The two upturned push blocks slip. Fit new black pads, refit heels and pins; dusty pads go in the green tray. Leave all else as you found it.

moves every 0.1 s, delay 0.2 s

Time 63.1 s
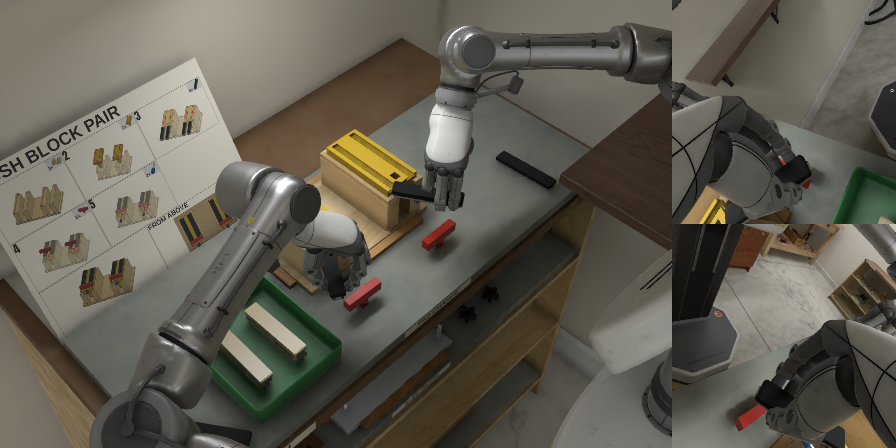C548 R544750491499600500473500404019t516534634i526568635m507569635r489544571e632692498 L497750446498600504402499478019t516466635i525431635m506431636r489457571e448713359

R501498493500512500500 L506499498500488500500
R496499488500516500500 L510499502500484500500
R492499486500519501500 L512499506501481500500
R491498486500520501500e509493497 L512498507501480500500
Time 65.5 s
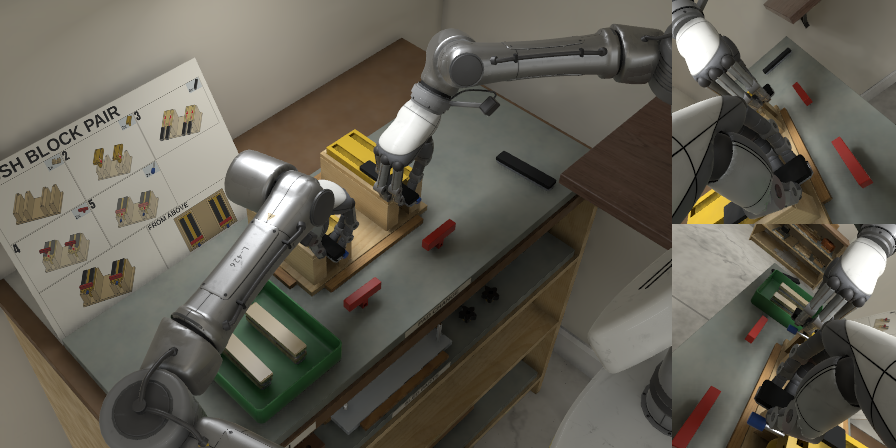C548 R525750493500600499427499432019t516534634i525568635m507569635r489544565e628691498 L495750464498600502428500431018t516465634i526430635m507430635r489456565e450712364

Rt502524492 L500499498t503476491
Rt502521493i499489497m499491496r500501498 Lt502479493i499511497m499511496r500499498
Rt501510498i500495499m500496499r500501500 Lt501490498i499505499m499505499r500499500
Rt500499500i499500500m501500500r500500501 L500499498t500501500i499500500m501500500r500500501
Ri499501500m500501500 Li500499500m500499500
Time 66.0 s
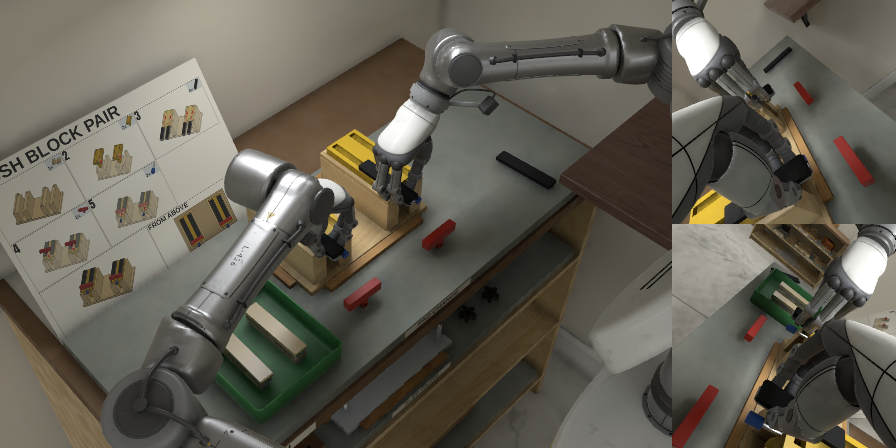C548 R525750494500600500427500432019t516534634i525568635m507569635r489545561e627691499 L494750464498600503428500431018t516465634i526430635m507430635r489455562e450712364

Rr500499501 Li500499500r500501501
Rt500500499i500501500m500501500 Lt500500499i500499500m500499500
Rt500499500i500502500m500502500 Lt500501500i500498500m500498500
Rt499494500i500506500m500505500r500500502 Lt499506500i500495500m500494500r500500501
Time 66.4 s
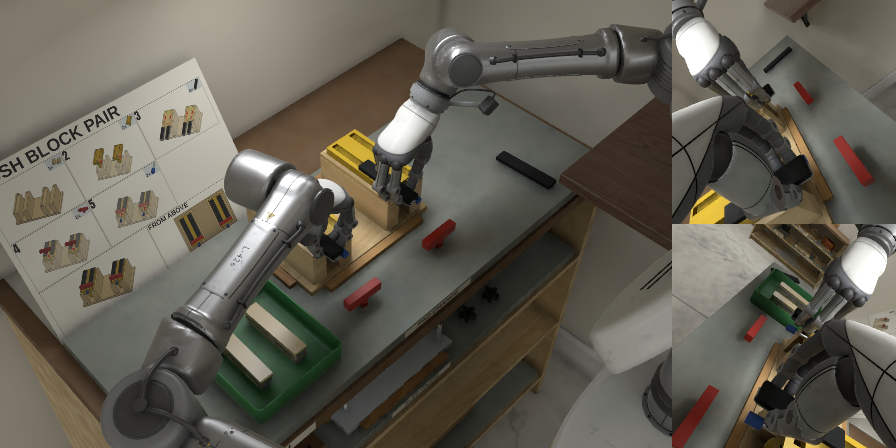C548 R525750494500600500427500432023t515531635i525570636m507570635r489545562e627691499 L494750464498600503428500431022t516467635i526429636m507429636r489455562e450712364

Rt499493500i501506500m500506500r500499505 Lt499508500i500494500m500494499r500501505
Rt499495500i501504500m500504500r500499506 Lt499506500i500496500m500497500r500501506
Rr500499506 Li500499500r500501506
Li500501500m500501500r500500504
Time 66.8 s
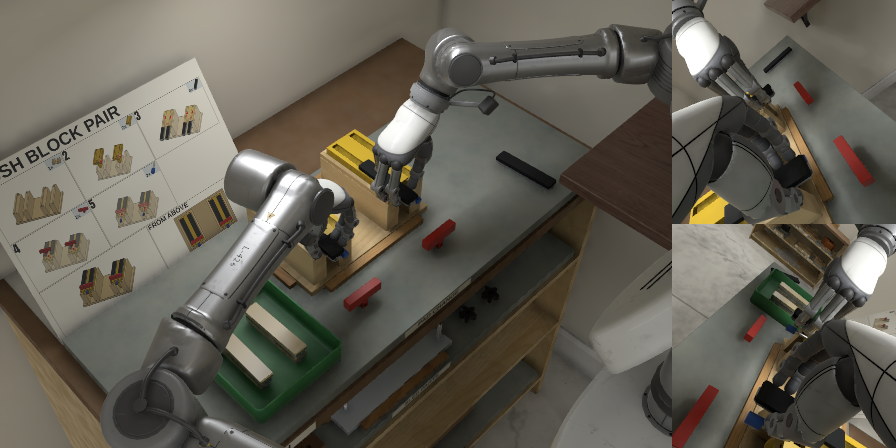C548 R525750494500600500427500432030t515528635i525574636m507574635r489545564e627691499 L494750464498600503428500431030t515471634i525425636m507425636r489455563e450712364

Rr500500502
R504498495500499500500r500500501 L505497493499500499500
R510497490500498500500 L513495486498500498500r500500501
R516496484500498500500 L518495480498500498500
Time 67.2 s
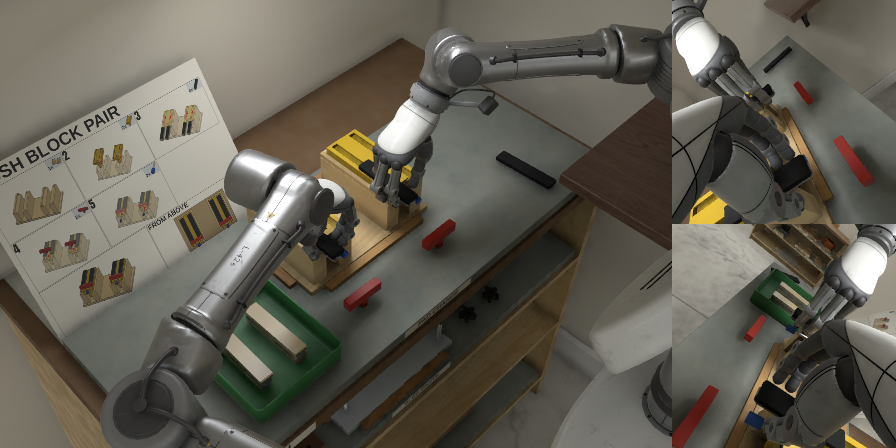C548 R525750494500600500427500432036t514525635i526576636m507576635r489543570e627691499 L494750464498600503428500431035t514475634i525423636m507423636r489457570e450712364

R519497480 L521497477
R518498481 L518498479
R514499484 L514499483
R505500486 L505500486
